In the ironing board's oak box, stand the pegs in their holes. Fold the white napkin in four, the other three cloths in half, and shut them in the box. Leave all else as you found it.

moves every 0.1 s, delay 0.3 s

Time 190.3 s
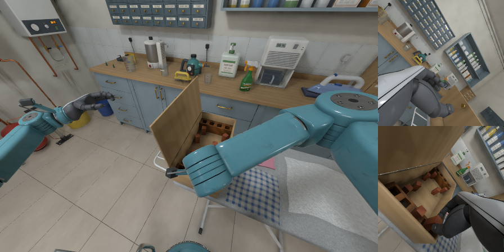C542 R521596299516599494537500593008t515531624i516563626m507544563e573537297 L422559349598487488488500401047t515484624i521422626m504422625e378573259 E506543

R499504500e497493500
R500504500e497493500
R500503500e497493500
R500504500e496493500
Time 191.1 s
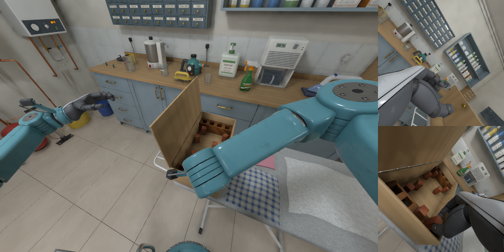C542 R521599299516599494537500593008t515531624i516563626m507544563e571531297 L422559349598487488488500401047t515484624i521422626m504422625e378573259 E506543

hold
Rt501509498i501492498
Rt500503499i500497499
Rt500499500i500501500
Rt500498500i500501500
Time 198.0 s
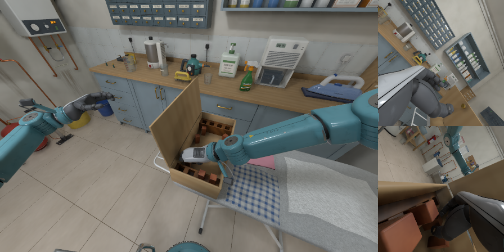C542 R498613320482592536402479504014t515526624i515567625m507544574e589532292 L422559349598487488488500401047t515484624i521422626m504422625e378574259 E506543

Rt500504500i500496500
hold
Rt500504500i500496500
Rt500499500i500499500
Rt501503499i501496499m500500499
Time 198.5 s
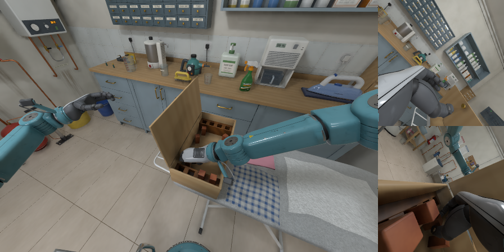C542 R498613320482592536402479504011t515528624i515565625m507544574e589532292 L422559349598487488488500401047t515484624i521422626m504422625e378574259 E506543

Rt501507498i501492498m500500497
Rt501510497i501490497
Rm500500497
Rt501510498m500500497
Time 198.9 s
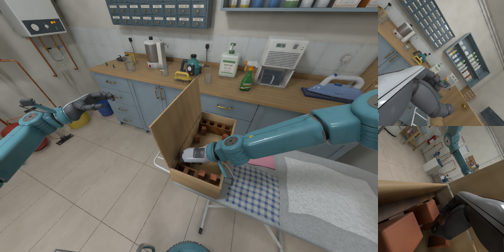C542 R498613320482592536402479504010t515529624i515563625m507544573e589532292 L422559349598487488488500401047t515484624i521422626m504422625e378574259 E506543

Rm500500497
Rm500500497
Rm500500497
hold
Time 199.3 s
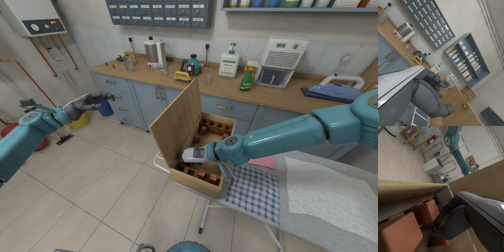C542 R498613320482592536402479504009t515529624i515562625m507544569e589532292 L422559349598487488488500401047t515484624i521422626m504422625e378574259 E506543

R500498500m500500497
R500495500
R500488499m500500497
R500481499
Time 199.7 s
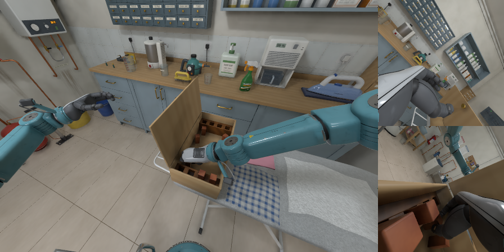C542 R498612320482592536402479504009t515530624i515562625m507544566e589532292 L422559349598487488488500401047t515484624i521422626m504422625e378574259 E506543

R500476500
R500474500e497471496
R501476496500501500500
R502481490500502500500
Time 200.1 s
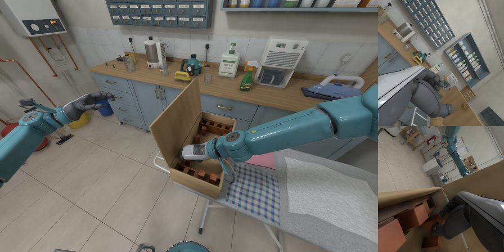C542 R498605320482592536402479504009t515530624i515562625m507544563e589525291 L422559349598487488488500401047t515484624i521422626m504422625e378574259 E506543

R503487484500503500500
R504492479500503500500
R505497477500503500500
R504501478500503500500
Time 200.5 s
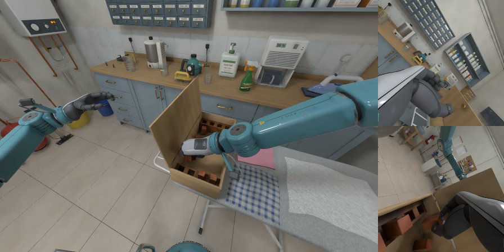C542 R499597317482591536402479506009t515530624i515562625m507544563e589517289 L422559349598487488488500401047t515484624i521422626m504422625e378574259 E506543

R503503483500503500500
R502504489
R501504495499501500500
hold
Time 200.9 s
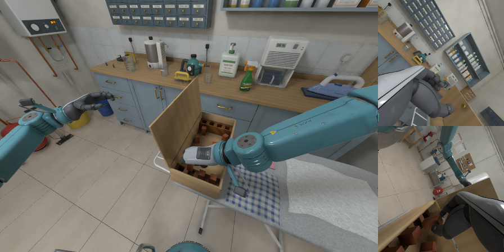C542 R501596307484591537403479511009t515530624i515562625m507544563e593517287 L422559349598487488488500401047t515484624i521422626m504422625e378574259 E506543

R500500500
hold
hold
R500501500501501499500
R499502500501503498500
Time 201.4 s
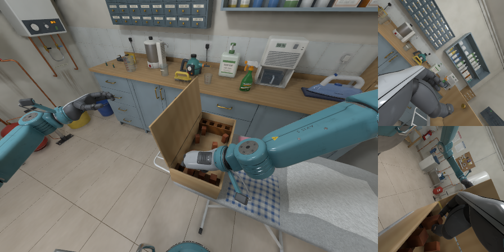C542 R501597306485592537403479512009t515530624i515562625m507544563e594519287 L422559349598487488488500401047t515484624i521422626m504422625e378574259 E506543

R498504500501504497500
R498505501502505496500e486497506
R499504501502505497500e487496505
R499502500501504498500e490497503
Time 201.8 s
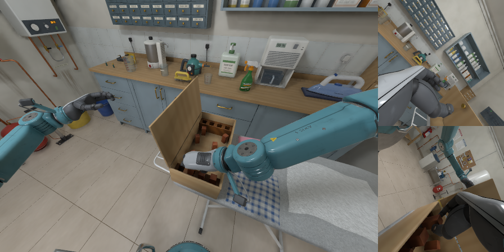C542 R501598306487592538403480515009t515530624i515562625m507544563e592518288 L422559349598487488488500401047t515484624i521422626m504422625e378574259 E506543

Le499501500
hold
hold
hold
